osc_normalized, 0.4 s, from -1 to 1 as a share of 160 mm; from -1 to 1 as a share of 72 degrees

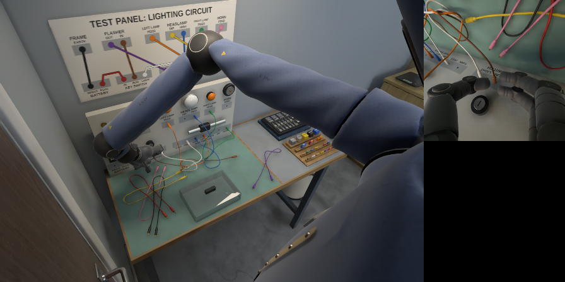R 883 -27 91, 44 -50 -75, 26 87 -42, 14, tips 0 -19 158, 15 18 160, -15 17 160. Base. Camera 110 247 912, 57 -47 -68, -62 -79 3

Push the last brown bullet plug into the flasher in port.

[-0.388, -0.179, 0.172, 0.023, 0.133, -0.056, 0.81, 0.000, 0.000, 0.000, 0.000, 0.000, 0.000, 0.000, 0.000, 0.000, 0.000, 0.000, 0.000]
